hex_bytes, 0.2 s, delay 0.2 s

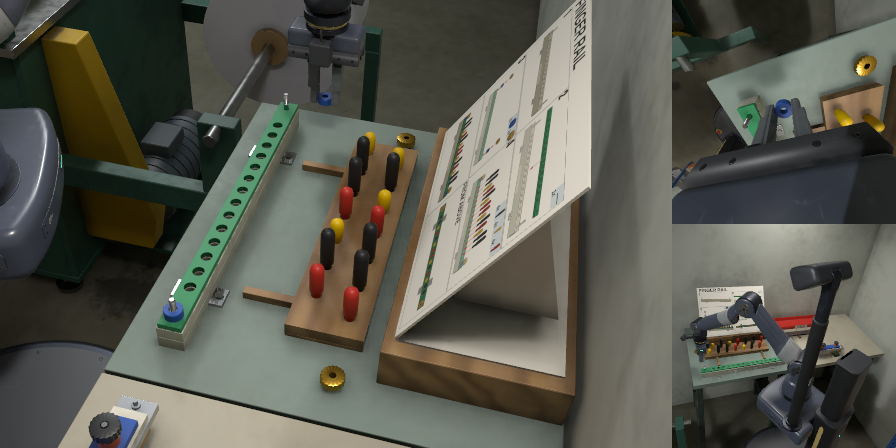R 11 670 1042, 1 100 0, 97 -1 -25, 23. Base. Camera 745, 3 67 74, 100 -4 0

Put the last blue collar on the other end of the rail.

7EB7307EB800800800E71800800800
